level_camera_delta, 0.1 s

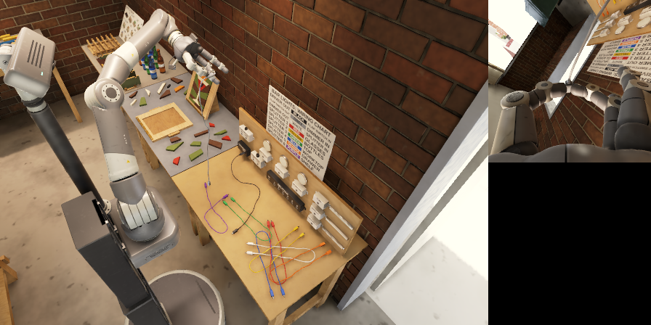R -134 658 1051, 67 44 -60, 38 50 78, 5, tips 0 -17 158, 30 94 177, 0 12 161, -30 94 177. Base. Camera 2280, 0 74 67, 100 0 0

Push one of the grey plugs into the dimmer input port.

R500500500500500500495t500508494i500500500m500488493r500500500 B500500500
